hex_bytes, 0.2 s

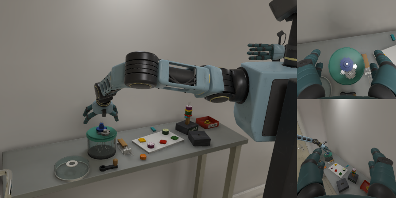R 473 171 1221, -96 7 28, 27 -2 96, 112, tips 19 -66 131, 19 66 131, -19 66 131, -19 -66 131. L -189 475 1106, -19 77 61, 95 -1 30, 112, tips 19 72 128, 19 -68 129, -19 -69 129, -19 69 129. Base. Camera 648, 2 33 95, 100 -5 0

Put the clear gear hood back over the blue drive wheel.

8008008008008008000008008008008008008008008008008008008007AE74E75F7FD71A6590008008797AF80077F7B080077F7AF8008757B0800800800
